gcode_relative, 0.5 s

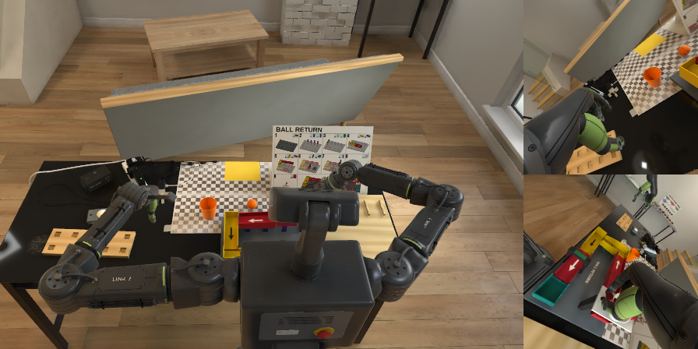R 437 -113 178, 0 0 -100, -1 100 0, 3, tips 16 34 124, 16 57 126, 7 45 64, -10 43 56, -22 42 51. L 401 424 231, 1 -1 -100, -100 0 -1, 36, tips 15 -11 124, 15 -82 125, 6 -43 74, -10 -40 66, -21 -39 59. Base. Camera -424 151 1247, 70 -6 -71, -4 -100 5

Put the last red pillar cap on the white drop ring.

T1 G91 G1 X-5.7 Y0.3 Z-3.0 A0.3 B0.0 C0.0 S0.0
T2 G91 G1 X0.0 Y0.0 Z0.0 A0.0 B0.0 C0.0 S36.6
